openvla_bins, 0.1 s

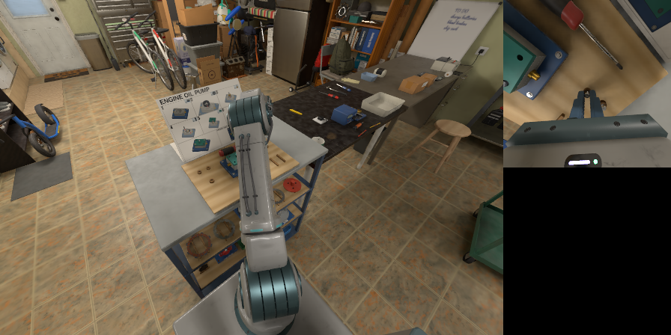R 42 -105 967, 0 71 70, 12 -70 71, 10. Base. Camera 643, 0 -71 -70

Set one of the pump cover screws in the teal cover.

126 126 122 128 120 120 0 128 128 128
